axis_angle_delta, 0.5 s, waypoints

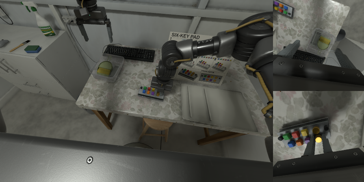R 484 -94 54, 0 0 -100, -16 -99 0, 22. L 588 235 325, 0 0 -100, 0 100 0, 110. Base. Camera 121 7 602, 56 5 -83, 10 -100 0

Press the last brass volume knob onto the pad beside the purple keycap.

right position: -0.1 0.0 1.9
base: 0.0 0.0 0.0
